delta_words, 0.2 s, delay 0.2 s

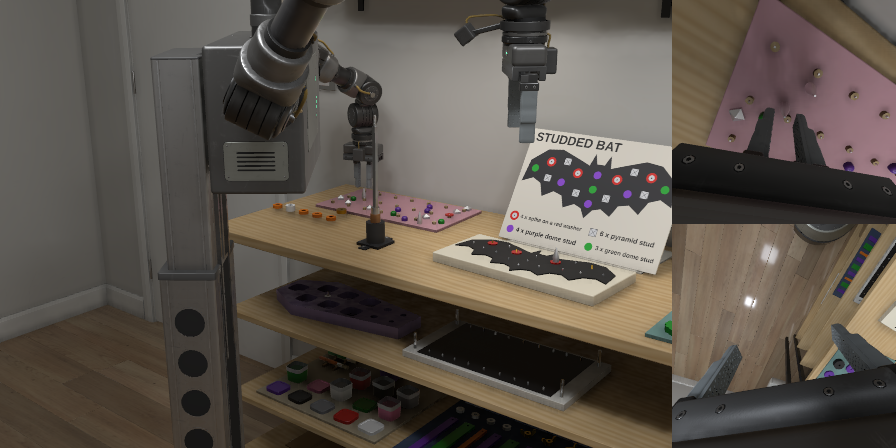R 266 229 1217, 0 100 0, 6 0 100, 110. L 70 622 2441, 0 100 0, 91 0 -41, 24. Base. Camera 679, -1 29 96, 100 2 0

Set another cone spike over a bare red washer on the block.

R right 0 L right 1 down 28 near 1 tipaway 0 B500500500
